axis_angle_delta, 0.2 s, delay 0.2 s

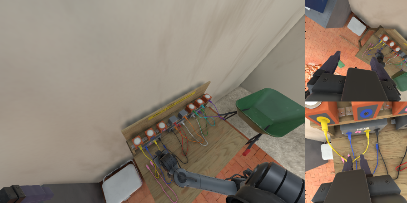R 316 -153 154, 39 1 -92, 2 -100 0, 25. L 321 210 653, 0 0 -100, 38 -92 0, 94. Base. Camera 221 -44 955, 50 -36 -79, -58 -81 0

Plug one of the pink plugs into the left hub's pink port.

right position: -0.8 6.3 -0.7; rotation: -0.02 -0.02 1.00 1.3; gripper: 0.1
left position: 0.0 0.0 0.0
base: 0.0 0.0 0.0
